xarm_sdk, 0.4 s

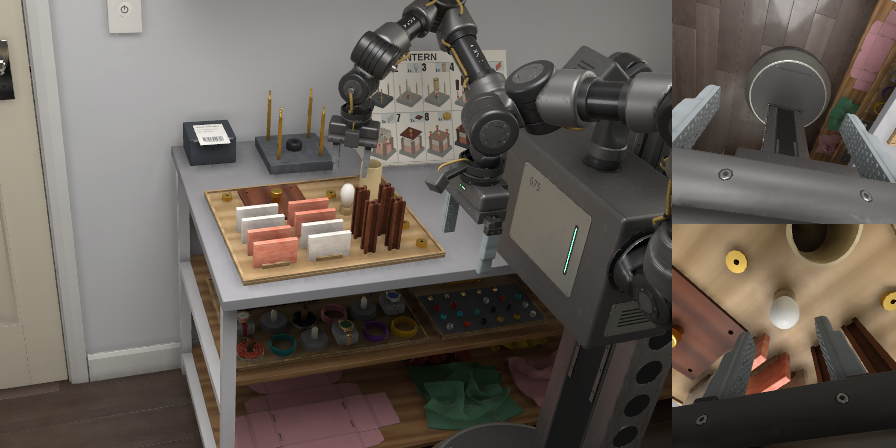R 327 -490 122, 1 0 -100, -89 46 -1, 56. L 370 112 307, 0 0 -100, 0 -100 0, 110. Base. Camera 967 1039 982, -32 -79 -52, -94 33 8
right.set_servo_cartesian([327.1, -490.2, 122.4, -179.6, 0.0, -117.5])
right.set_gripper_position(429)
left.set_servo_cartesian([369.9, 112.3, 307.1, 179.9, 0.0, 0.0])
left.set_gripper_position(850)
base.move(0.0, 0.0, 0.0)

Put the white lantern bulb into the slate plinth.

right.set_servo_cartesian([327.3, -490.2, 74.1, -180.3, 0.0, -117.5])
left.set_servo_cartesian([370.1, 112.4, 307.0, 179.9, 0.0, 0.1])
base.move(-0.2, 0.0, 0.0)
